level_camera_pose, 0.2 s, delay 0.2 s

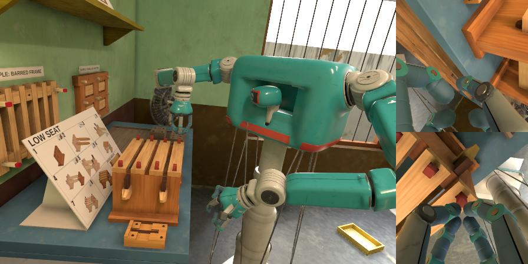R -44 283 867, 1 100 0, 100 -1 6, 8, tips 0 -11 123, 12 0 123, 0 11 123, -10 0 124. L 78 425 576, -61 68 40, -79 -52 -32, 6, tips 0 0 123, 19 0 91, 0 -19 91, -19 0 91. Base. Camera 505, 3 31 95, 99 -10 0
R489571467501600500600499506008t500500500i500500500m500500500r500500500 L520606394439568540421448468006t500500500i500500500m500500500r500500500 B500500500

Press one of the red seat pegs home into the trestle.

R489573467500600501600500504000t500506500i493500500m500493500r507500500 Li499500501m500499500r501500501
